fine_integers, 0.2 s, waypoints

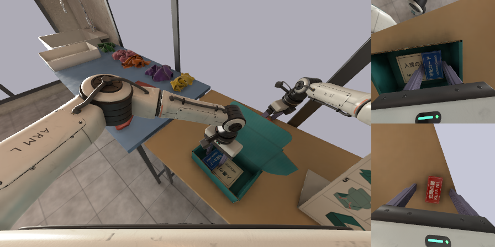R 616 -454 17, 19 7 -98, 35 -94 0, 110. L 382 -128 28, 0 0 -100, 77 64 0, 59. Base. Head 0 50. Camera 146 0 544, 64 0 -77, 0 -100 0
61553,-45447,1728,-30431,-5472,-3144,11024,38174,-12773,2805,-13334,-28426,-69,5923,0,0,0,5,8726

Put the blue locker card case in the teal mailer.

61662,-45476,1716,-30433,-5471,-3128,7024,38171,-12767,2605,-13349,-28434,-39,8502,-3,-3,-2,31,8721
